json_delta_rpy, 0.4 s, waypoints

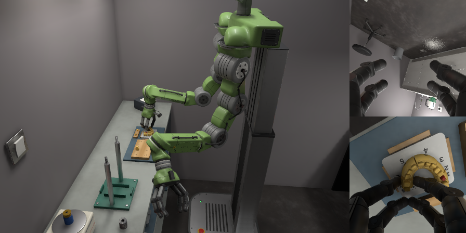R 517 -151 833, 12 -5 -99, 38 92 0, 14, tips 18 -16 146, 18 15 146, -18 7 146, -18 -6 146. L 285 611 956, -30 70 -65, -78 -57 -26, 66, tips 18 41 147, 18 -41 147, -18 -41 147, -18 41 147. Base. Camera 228 1288 1711, 7 -87 -48, -100 -9 1

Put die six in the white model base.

{"right": {"position": {"x": 0.1, "y": 0.0, "z": -4.2}, "grip": 0.00, "thumb": {"thumb_x": 0.0, "thumb_y": 2.7, "thumb_z": -1.6}, "index": {"index_x": 0.0, "index_y": -5.1, "index_z": -1.6}, "middle": {"middle_x": 0.0, "middle_y": -3.5, "middle_z": -1.8}, "ring": {"ring_x": 0.0, "ring_y": 3.2, "ring_z": -1.8}}, "left": {"position": {"x": -0.1, "y": -0.2, "z": 0.1}, "thumb": {"thumb_x": 0.0, "thumb_y": 0.2, "thumb_z": 0.0}, "index": {"index_x": 0.0, "index_y": 0.2, "index_z": 0.0}, "middle": {"middle_x": 0.0, "middle_y": 0.2, "middle_z": 0.0}, "ring": {"ring_x": 0.0, "ring_y": -0.2, "ring_z": 0.0}}, "base": {"forward": 0.1, "left": 0.1, "turn_left": 0.0}}
